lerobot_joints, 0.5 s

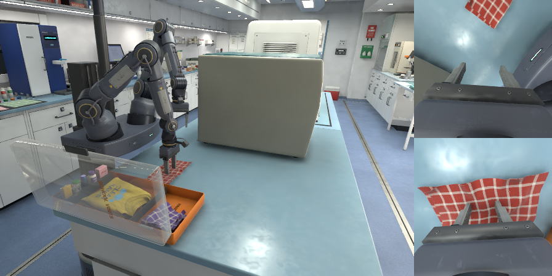R joints -28 59 -12 117 -36 15 57, 360 -62 14, 0 0 -100, 0 -100 0, 55. L joints -21 15 -12 139 -24 30 -30, 285 161 160, 1 -9 -100, -87 -49 4, 79. Torso joints 595. Base. Camera 932 -1031 579, -35 87 -34, 93 38 2
{"right_j1.pos": -28.5, "right_j2.pos": 58.8, "right_j3.pos": -11.5, "right_j4.pos": 117.0, "right_j5.pos": -35.6, "right_j6.pos": 14.8, "right_j7.pos": 57.2, "right_grip.pos": 50, "left_j1.pos": -20.6, "left_j2.pos": 15.5, "left_j3.pos": -11.6, "left_j4.pos": 138.7, "left_j5.pos": -23.8, "left_j6.pos": 30.4, "left_j7.pos": -30.2, "left_grip.pos": 72, "t1.pos": 595.2, "forward.pos": 0.0, "left.pos": 0.0, "turn_left.pos": 0.0}

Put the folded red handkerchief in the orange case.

{"right_j1.pos": -27.9, "right_j2.pos": 59.0, "right_j3.pos": -11.2, "right_j4.pos": 116.7, "right_j5.pos": -35.6, "right_j6.pos": 14.9, "right_j7.pos": 56.8, "right_grip.pos": 45, "left_j1.pos": -20.6, "left_j2.pos": 15.4, "left_j3.pos": -11.6, "left_j4.pos": 138.6, "left_j5.pos": -23.7, "left_j6.pos": 30.6, "left_j7.pos": -30.2, "left_grip.pos": 72, "t1.pos": 594.7, "forward.pos": 0.0, "left.pos": 0.1, "turn_left.pos": 0.0}
